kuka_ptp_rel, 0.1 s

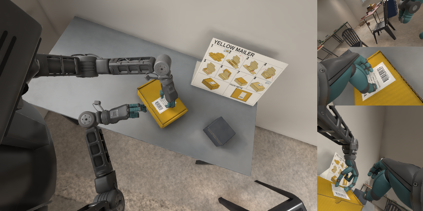R joints 23 8 -84 106 105 100 -100, 416 47 171, 85 -20 -49, 47 -13 87, 50, tips 15 14 124, 24 79 125, 6 79 125, -10 41 66. L joints 38 16 -30 82 58 -85 -47, 572 76 98, -1 3 -100, -20 98 3, 37, tips 15 -21 124, 24 -73 125, 7 -73 125, -10 -40 66. Torso joints 309. Base. Camera 310 -165 913, 25 26 -93, 91 -38 14

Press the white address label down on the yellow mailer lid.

R: PTP_REL {A1 -0.12, A2 -0.01, A3 -0.12, A4 0.07, A5 -0.10, A6 0.12, A7 -0.03}
L: PTP_REL {A1 -2.09, A2 0.88, A3 -0.06, A4 4.11, A5 -0.31, A6 -0.50, A7 2.03}
